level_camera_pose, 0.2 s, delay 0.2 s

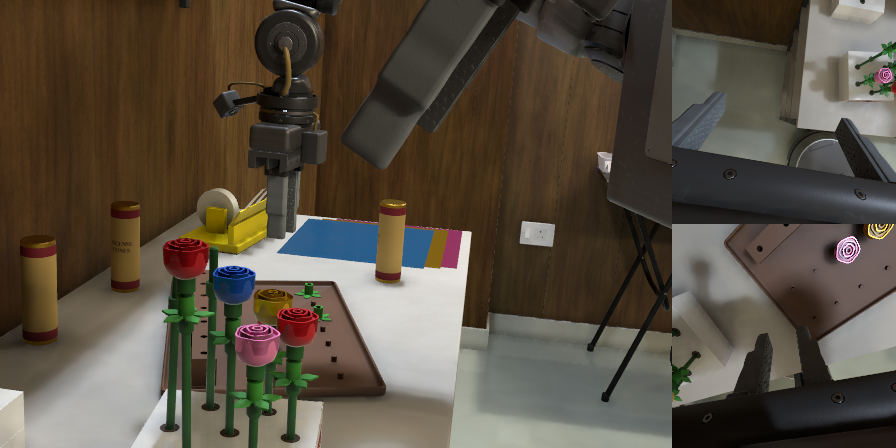R -49 245 975, 0 100 0, 29 0 96, 26. L 35 43 384, -48 87 13, 27 0 96, 110. Base. Camera 451, 1 24 97, 100 -6 0
R488561494500600500529500596026 L509511346452587513527500596110 B500500500

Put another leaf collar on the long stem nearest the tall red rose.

R492572518500600500521500598026
